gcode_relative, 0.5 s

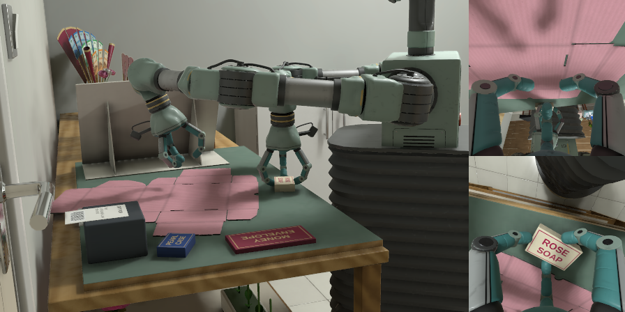R 344 136 30, 2 -9 -100, -28 96 -9, 53, tips 0 -34 139, 30 16 137, -31 17 138. L 581 208 87, -36 -11 -93, 69 -70 -19, 44, tips 0 30 133, 26 -15 133, -26 -15 133. Base. Camera -23 1551 439, 32 -92 -23, -95 -32 -4

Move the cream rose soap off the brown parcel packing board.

T1 G91 G1 X0.5 Y0.0 Z37.9 A0.0 B0.0 C0.0 S38.3
T2 G91 G1 X0.0 Y0.0 Z0.0 A0.0 B0.0 C0.0 S44.2
